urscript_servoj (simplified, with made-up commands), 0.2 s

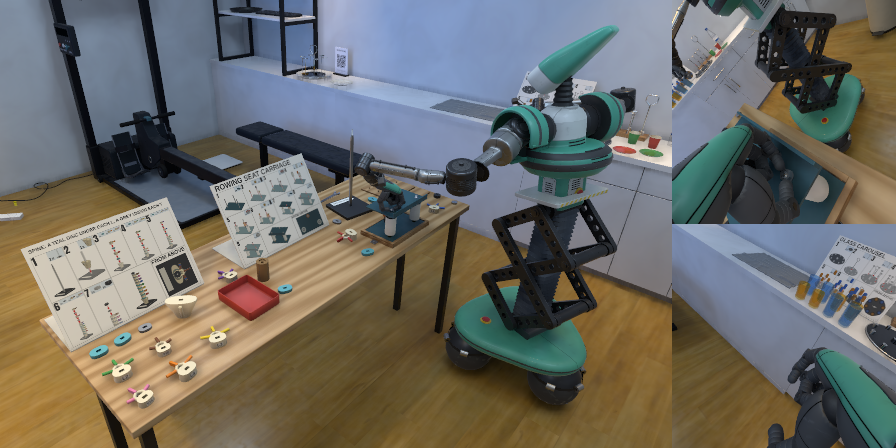R joints 116 78 -118 115 -134 63 -71, 547 -363 169, 27 22 -94, 64 -77 1, 34, tips 16 13 110, 15 80 110, 6 44 74, -10 40 66, -21 39 60. L joints -41 67 53 79 106 -110 -123, 238 582 121, 0 0 -100, 15 99 0, 5, tips 18 -33 105, 18 -61 107, 6 -44 73, -10 -40 65, -22 -39 58. Torso joints 213. Base. Camera -1008 1512 940, 76 -43 -49, -49 -87 1
right: servoj([2.0180, 1.3632, -2.0646, 2.0157, -2.3406, 1.0922, -1.2405])
right: rq_move(165)
right: set_thumb([0.016, 0.013, 0.110])
right: set_index([0.015, 0.080, 0.110])
right: set_middle([0.006, 0.044, 0.074])
right: set_ring([-0.010, 0.040, 0.066])
right: set_little([-0.021, 0.039, 0.060])
left: servoj([-0.7144, 1.1664, 0.9306, 1.3768, 1.8500, -1.9195, -2.1475])
left: rq_move(243)
left: set_thumb([0.018, -0.033, 0.105])
left: set_index([0.018, -0.061, 0.107])
left: set_middle([0.006, -0.044, 0.073])
left: set_ring([-0.010, -0.040, 0.065])
left: set_little([-0.022, -0.039, 0.058])
set_torso([0.213])
set_base([0.000, 0.000, 0.0000])

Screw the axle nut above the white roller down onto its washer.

right: servoj([2.0210, 1.3664, -2.0628, 2.0185, -2.3389, 1.0944, -1.2433])
right: set_middle([0.006, 0.044, 0.075])
right: set_ring([-0.010, 0.040, 0.065])
right: set_little([-0.021, 0.039, 0.059])
left: servoj([-0.7147, 1.0068, 1.0514, 1.4591, 1.8453, -1.7816, -1.7676])
left: rq_move(237)
left: set_thumb([0.018, -0.031, 0.106])
left: set_index([0.018, -0.062, 0.106])
left: set_middle([0.006, -0.044, 0.072])
left: set_ring([-0.010, -0.040, 0.064])
left: set_little([-0.021, -0.039, 0.059])
set_torso([0.212])
set_base([0.000, 0.000, -0.0001])
